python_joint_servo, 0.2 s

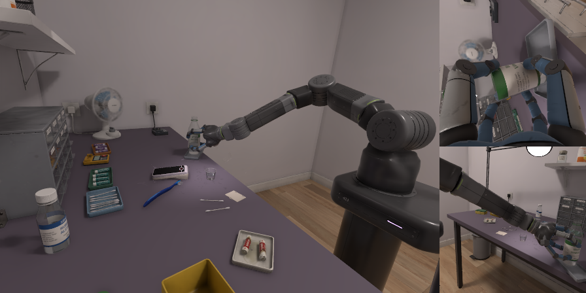R joints -75 -71 -117 99 20 -43 153, 388 -631 80, 44 -81 -38, 50 57 -65, 65, tips 0 -42 146, 39 -5 146, -4 39 146, -39 6 146. Camera 765 281 375, -47 -83 -31, -88 48 5
arm.servo_j([-1.312, -1.246, -2.042, 1.732, 0.344, -0.752, 2.674])
arm.gripper.move(0.065)
arm.move_thumb(0.000, -0.042, 0.146)
arm.move_index(0.039, -0.005, 0.146)
arm.move_middle(-0.004, 0.039, 0.146)
arm.move_ring(-0.039, 0.006, 0.146)

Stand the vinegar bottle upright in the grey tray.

arm.servo_j([-1.314, -1.257, -2.045, 1.729, 0.333, -0.754, 2.676])
arm.gripper.move(0.050)
arm.move_thumb(0.000, -0.029, 0.143)
arm.move_index(0.021, 0.000, 0.141)
arm.move_middle(0.000, 0.020, 0.141)
arm.move_ring(-0.020, 0.000, 0.140)
